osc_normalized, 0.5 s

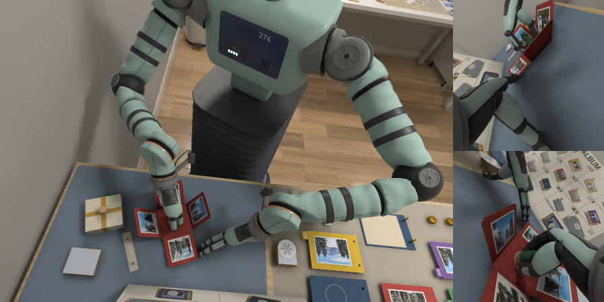R 490 37 822, 0 0 -100, 68 74 0, 20, tips 13 22 104, 17 55 105, 3 55 104. L 459 200 802, -4 3 -100, -74 67 5, 81, tips 13 31 89, 22 -120 82, 4 -129 85. Base. Camera 719 220 1528, -56 -20 -80, -49 86 13

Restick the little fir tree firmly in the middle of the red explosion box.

[-0.013, -0.008, 0.014, 0.094, -0.034, -0.118, 0.86, 0.000, 0.000, 0.000, 0.000, 0.000, 0.000, 0.000, 0.000, 0.000, 0.052, 0.014, 0.010, 0.004, -0.011, -0.106, -1.00, 0.000, 0.000, 0.000, 0.000, 0.000, 0.000, 0.000, 0.000, 0.000, 0.000, 0.000, 0.000]
